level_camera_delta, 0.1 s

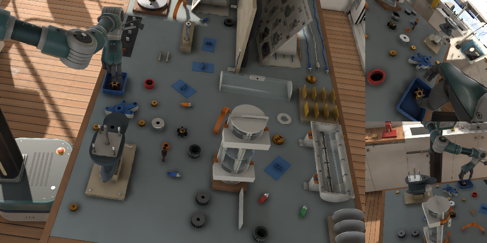R -163 1081 1087, 2 100 -2, 2 -2 -100, 51, tips 15 14 124, 24 80 125, 6 80 125, -10 40 66, -21 39 60. Camera 1163, 7 78 62, 100 -9 0

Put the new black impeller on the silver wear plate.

R540500465500477501501t500499500i500500500m500500500r500500500l500501499
